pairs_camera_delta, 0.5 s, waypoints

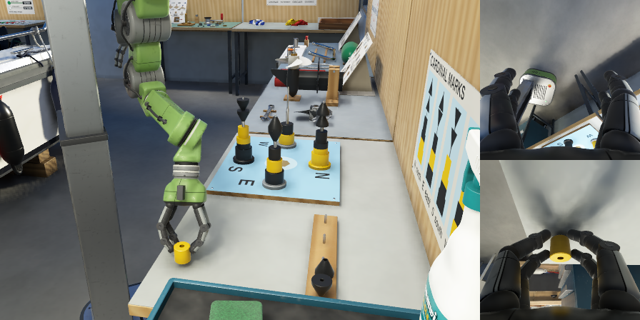R -125 189 975, -3 100 -2, 99 3 -11, 23, tips 19 -20 146, 18 18 146, -18 24 148, -18 -24 147. L -431 -404 1800, 1 92 40, 81 -24 53, 126, tips 18 74 147, 18 -74 147, -18 -74 147, -18 74 147. Base. Camera 598, -1 -92 -40

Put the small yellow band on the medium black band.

R: position x=+45 y=-8 z=-9 rotation rx=-0.4 ry=-5.8 rz=-2.5 grip=+4 thumb thumb_x=+0 thumb_y=-1 thumb_z=+0 index index_x=+0 index_y=+3 index_z=+1 middle middle_x=+0 middle_y=-7 middle_z=-2 ring ring_x=+0 ring_y=+7 ring_z=-2 | L: position x=+0 y=+0 z=+0 rotation rx=+0.0 ry=+0.0 rz=+0.1 | base forward=+0 left=+0 turn_left=+0.0
